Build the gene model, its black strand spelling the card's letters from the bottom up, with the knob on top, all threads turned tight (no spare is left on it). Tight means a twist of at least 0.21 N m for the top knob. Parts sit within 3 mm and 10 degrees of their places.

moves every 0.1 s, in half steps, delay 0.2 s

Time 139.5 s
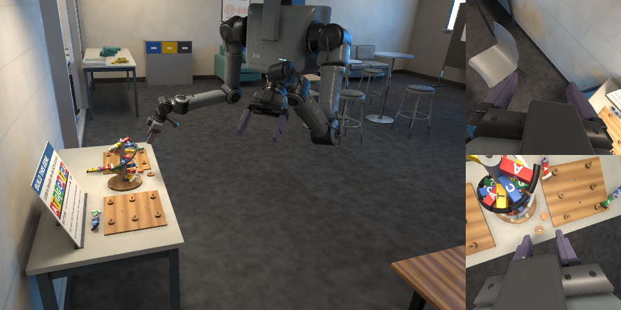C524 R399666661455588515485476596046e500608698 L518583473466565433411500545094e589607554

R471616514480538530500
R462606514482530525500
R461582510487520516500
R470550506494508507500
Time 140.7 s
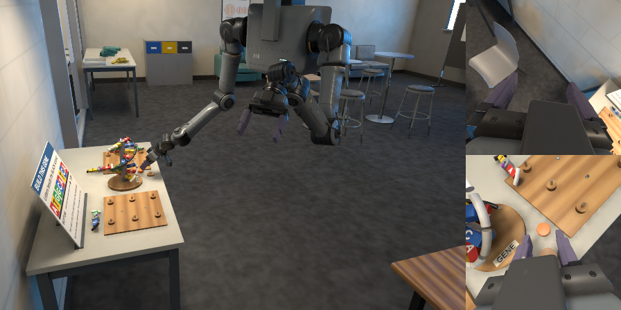C524 R388705668437575521532500595046e492612679 L518583472466565433411500545094e589607554

R469528509
R477526508500500500500
R483520505
R488514503
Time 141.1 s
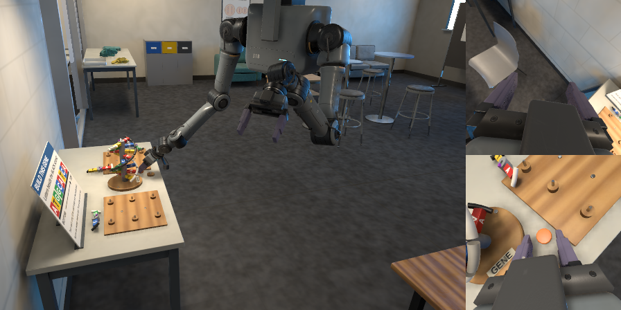C524 R383710669436574521532500595046e485612676 L518583473466565433411500545094e589607554

R493508503
hold
hold
R500500500500500500460
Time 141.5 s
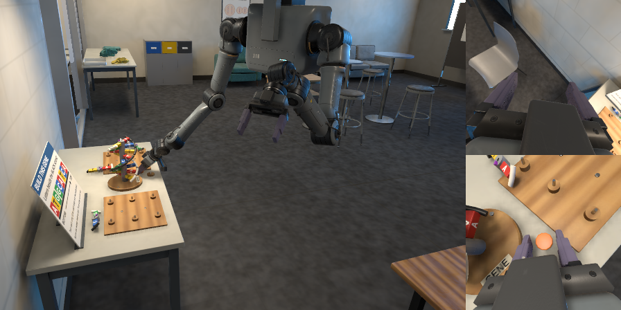C524 R380713670436574521532500595046e479610673 L518583472466565433411500545094e589607554

R500502500500500500460
R500500500500500500460
hold
R502500499500500500460
R500500500500500500490
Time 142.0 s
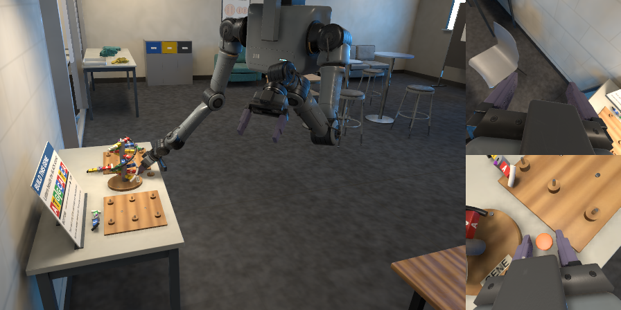C524 R380713670436574521532500595035e479610673 L518583472466565433411500545094e589607554

R500500500500500500490
R500500500500500500490
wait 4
R500484500
R500468500
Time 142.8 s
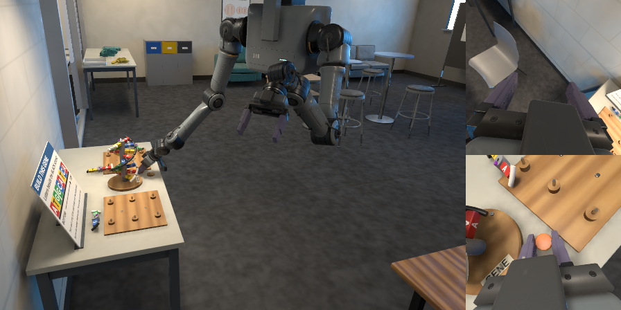C524 R381713670436574521532500595031e479610673 L518583473466565433411500545094e589607554

R501462502
R499462503
R500464500
R500466500
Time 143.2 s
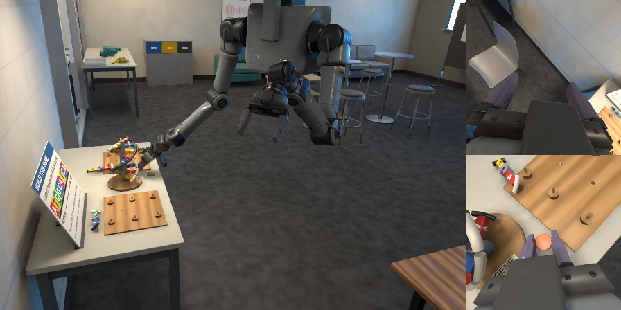C524 R381705670436574521532500595031e485611678 L518583472466565433411500545094e589607554

R499478498
hold
hold
hold
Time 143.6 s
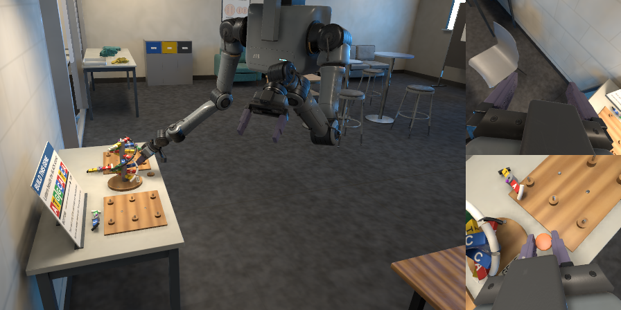C524 R381700670436574521532500595031e488612680 L518583472466565433411500545094e589607554

L500498500
R500492500e496488506 L500490500e502490499
R500476500e496472506 L500476500e502474499
R500460500e501462502 L500460500e500462500
R500450500e505460502 L500450500e493458499
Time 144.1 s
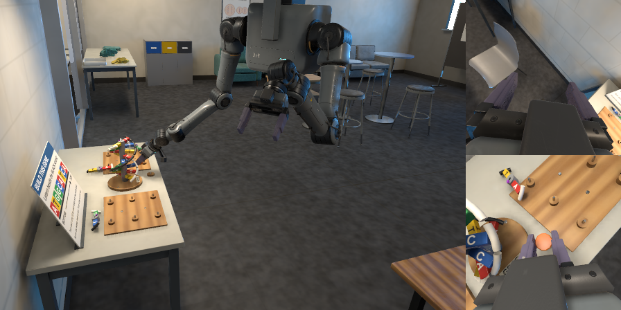C524 R381698670436574521532500595031e488609681 L518581473466565433411500545094e589604554

R500450500e504460505 L498450501e492458497
R499456503e501460502 L500458500e497460499
R501462502e499460498 L500462500e501460502
R500462500e499460498 L500464500e503460501
